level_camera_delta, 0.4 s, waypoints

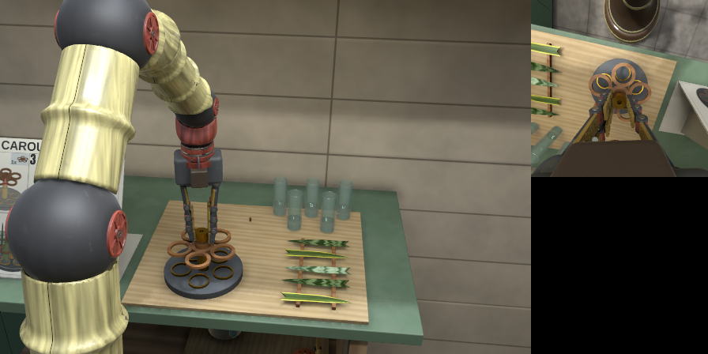R -127 682 987, -1 100 -1, -99 -1 -14, 25. Camera 1665, 0 49 87, 100 -1 0

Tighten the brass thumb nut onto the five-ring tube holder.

R500499500500505500511
